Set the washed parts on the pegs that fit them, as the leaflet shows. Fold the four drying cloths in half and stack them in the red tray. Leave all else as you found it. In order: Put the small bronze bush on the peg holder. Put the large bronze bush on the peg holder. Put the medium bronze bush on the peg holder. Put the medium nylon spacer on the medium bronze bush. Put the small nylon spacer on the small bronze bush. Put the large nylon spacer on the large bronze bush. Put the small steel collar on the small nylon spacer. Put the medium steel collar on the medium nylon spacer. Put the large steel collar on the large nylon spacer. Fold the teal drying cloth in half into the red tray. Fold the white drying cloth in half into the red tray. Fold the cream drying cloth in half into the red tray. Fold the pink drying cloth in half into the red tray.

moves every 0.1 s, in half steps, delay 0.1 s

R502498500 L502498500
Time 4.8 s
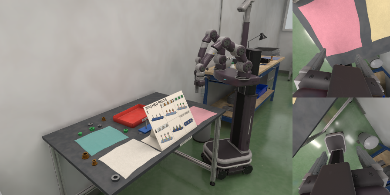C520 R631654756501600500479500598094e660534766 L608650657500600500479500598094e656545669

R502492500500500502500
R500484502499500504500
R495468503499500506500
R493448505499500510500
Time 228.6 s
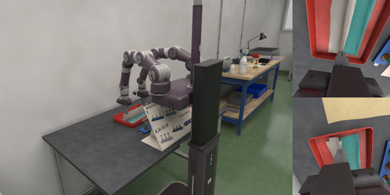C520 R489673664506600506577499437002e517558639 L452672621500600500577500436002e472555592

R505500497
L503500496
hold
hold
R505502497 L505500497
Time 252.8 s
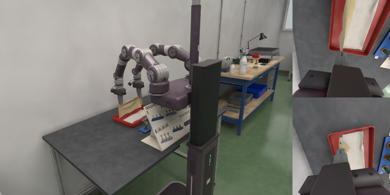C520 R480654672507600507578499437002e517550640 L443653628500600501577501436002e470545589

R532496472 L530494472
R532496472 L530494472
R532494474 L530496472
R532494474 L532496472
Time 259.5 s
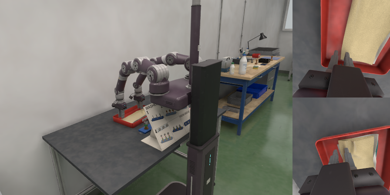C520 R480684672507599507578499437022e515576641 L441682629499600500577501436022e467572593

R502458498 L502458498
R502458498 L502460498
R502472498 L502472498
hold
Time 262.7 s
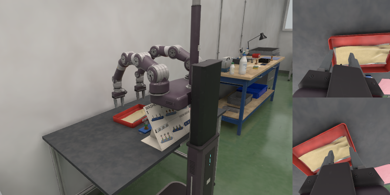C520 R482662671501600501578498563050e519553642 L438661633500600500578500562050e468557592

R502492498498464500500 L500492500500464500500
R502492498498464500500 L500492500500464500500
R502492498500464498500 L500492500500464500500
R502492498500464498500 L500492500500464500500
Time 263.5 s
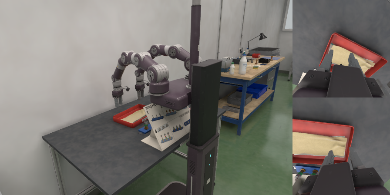C520 R482660671502600500535499594050e519551642 L437658634500600500536500593050e468555591

R502494498500464500500 L500494498500462500500
R502496498500464500500 L500496498500462500500
R502496498498464500500 L502496498500464500500
R502496498498464500500 L502496500500464500500
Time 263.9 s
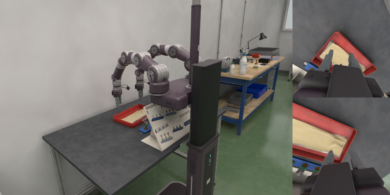C520 R483659671502600500509499600050e519550642 L437658635500600500509500600050e468555591

R502496498500464500500 L502496500500464500500
R503496496500464500500 L500496498500464500500
R503496496500464500500 L500496498500464500500
R502496498500462498500 L502496498500464500500
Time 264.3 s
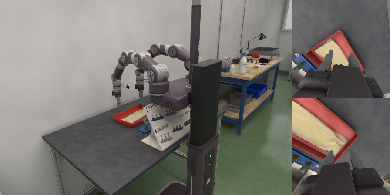C520 R483658671502600500483500599050e520550642 L437657635501600500483500599050e468555591

R502498498500462498500 L502496498500464500500
R502498498500464500500 L502498498500464500500
R502498498500464500500 L500498498500464500500
R502496498500464500500 L502498498500464500500
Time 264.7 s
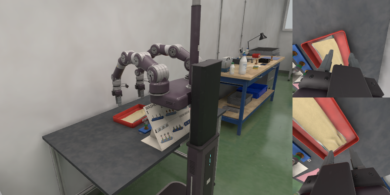C520 R483658671502600500457501590050e519550642 L437657635501600500458500591050e468555591

R500498498500468500500 L502496498500466500500
R500498498500472500500 L502498498500472500500
R502498498500478500500 L500498498500478500500
R502498498500484500500 L500498498502484500500
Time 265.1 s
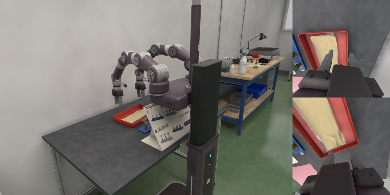C520 R483658671502600500438501578050e519550642 L437657635501600500438500579050e468555591

R502498498500492500500 L502498498502492500500
hold
L502498498500500502500
hold
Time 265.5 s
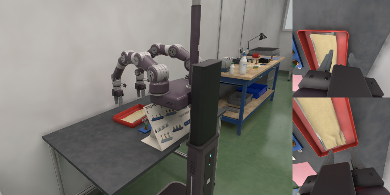C520 R483658671503600500434501575050e519550642 L437657635501600501434500575050e467555591

L500498498500500500500
hold
hold
hold
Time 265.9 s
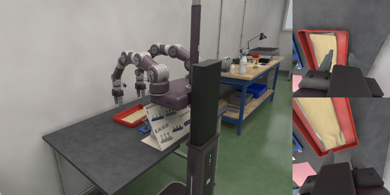C520 R483658671503600500434501575050e519550642 L437657635501600501434500575050e467555591

B497497500
B492492500
B486485500
R508496499 B481479499
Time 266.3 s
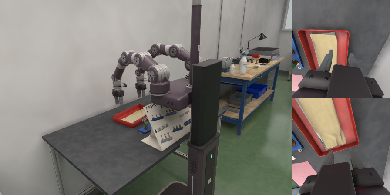C520 R485658671503600500434502575050e521550642 L439657635501600501434500575050e469555591

L510494499 B476473499
B471467499
B466462499
B462458499
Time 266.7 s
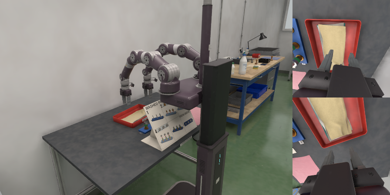C520 R502658673503600500434501575050e536549643 L456657636501600501434500575050e484554592

B458453499
B456450499
B453448499
B451446499
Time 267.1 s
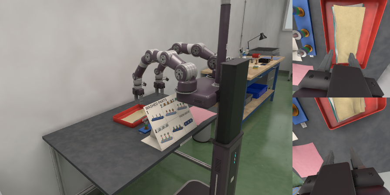C520 R528658674503600500434501575050e561550644 L482657638501600501434500575050e509554594

B451445499
B451445499
B451445499
B452446499
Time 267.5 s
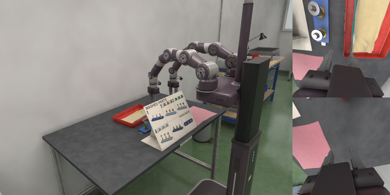C520 R559658676502600500435501576050e592550646 L513657640501600501435500576050e540555596

B454449499
B456451499
B459455499
B463458499
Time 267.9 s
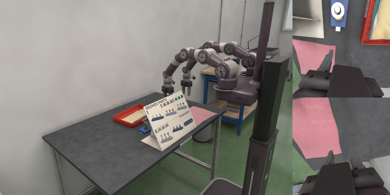C520 R588658678502600500435501576050e621550648 L542657642501600501435500576050e569555598

B467464499
B472469500
B477474500
B482480499
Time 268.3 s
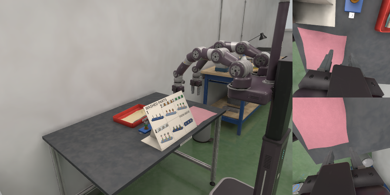C520 R608658679502600500435501576050e642550649 L562657643500600501435500576050e590555599

B488486499
B494493500
hold
hold
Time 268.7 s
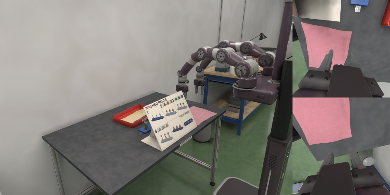C520 R615658680502600500435501576050e651550650 L569657644500600501435500576050e598555600

hold
hold
hold
hold
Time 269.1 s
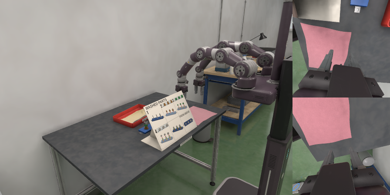C520 R614658680503600500435501576050e651550650 L568657644501600501435500576050e598555600

hold
hold
hold
hold
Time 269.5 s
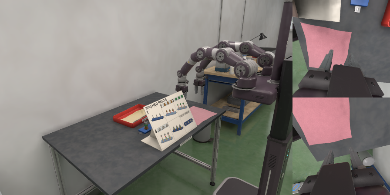C520 R614658680503600500435501576050e651550650 L568657644501600501435500576050e598555600

R505504493 L505504493
R506512487 L508512485
R509526477 L512526473
R512538469500498502500 L515536464
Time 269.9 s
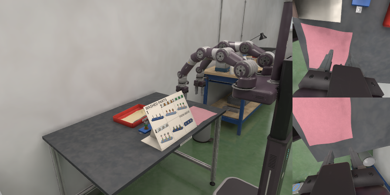C520 R615660678502600500435501576050e651550649 L569659642501600501435500576050e598555599

R515544464 L518544458500498500500
R514546462 L521546454
R514546462500500502500 L523546455
R516546462 L520546456
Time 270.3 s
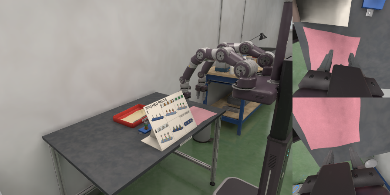C520 R618670671502600500434501575050e649554648 L572669634501600501434500575050e597556598

R515548464498498502500 L518548458500498502500
R513550467 L518550460
R510554475 L514552472
R506556485 L509554483
